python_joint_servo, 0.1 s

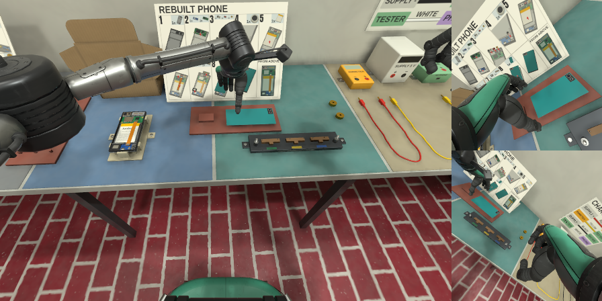R joints 134 95 -103 122 -92 76 -161, 434 -359 290, -1 0 -100, 98 17 -1, 24, tips 17 20 106, 16 73 108, 6 44 74, -10 40 66, -21 39 59. L joints 90 11 -89 70 50 -72 69, 628 -31 107, -4 0 -100, -100 -6 4, 90, tips 16 5 124, 21 -100 126, 4 -99 125, -12 -100 121, -28 -98 106. Torso joints 232. Base. Head 0 45. Camera 140 -2 495, 60 0 -80, 0 -100 0
right.servo_j([2.337, 1.663, -1.797, 2.136, -1.597, 1.329, -2.816])
right.gripper.move(0.024)
right.move_thumb(0.017, 0.020, 0.106)
right.move_index(0.016, 0.073, 0.108)
right.move_middle(0.006, 0.044, 0.074)
right.move_ring(-0.010, 0.040, 0.066)
right.move_little(-0.021, 0.039, 0.059)
left.servo_j([1.565, 0.186, -1.548, 1.222, 0.880, -1.264, 1.199])
left.gripper.move(0.090)
left.move_thumb(0.016, 0.005, 0.124)
left.move_index(0.021, -0.100, 0.126)
left.move_middle(0.004, -0.099, 0.125)
left.move_ring(-0.012, -0.100, 0.121)
left.move_little(-0.028, -0.098, 0.106)
torso.move(0.232)
base.move(0.000, 0.000, 0.000)
head.move(0.001, 0.785)

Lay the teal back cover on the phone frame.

right.servo_j([2.338, 1.662, -1.796, 2.139, -1.598, 1.331, -2.812])
right.move_index(0.016, 0.074, 0.108)
left.servo_j([1.565, 0.191, -1.548, 1.229, 0.880, -1.265, 1.201])
left.move_thumb(0.015, 0.005, 0.125)
left.move_index(0.021, -0.099, 0.126)
left.move_little(-0.028, -0.099, 0.105)
base.move(-0.001, -0.035, 0.000)
head.move(0.001, 0.783)
